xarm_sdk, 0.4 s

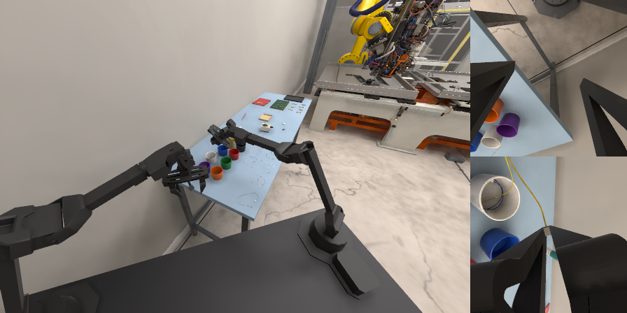R 640 -112 170, 69 39 -61, 28 64 72, 5. L 284 31 188, 2 -2 -100, 2 100 -2, 66. Camera -125 -24 668, 75 -22 -63, -28 -96 0
right.set_servo_cartesian([640.3, -111.6, 170.3, 130.5, 19.3, 135.2])
right.set_gripper_position(62)
left.set_servo_cartesian([283.5, 30.9, 187.8, -179.0, 1.2, 179.0])
left.set_gripper_position(850)

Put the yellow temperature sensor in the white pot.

right.set_servo_cartesian([631.1, -107.7, 157.8, 153.8, 39.5, 170.8])
right.set_gripper_position(0)
left.set_servo_cartesian([283.3, 30.9, 187.8, -179.1, 1.2, 179.0])
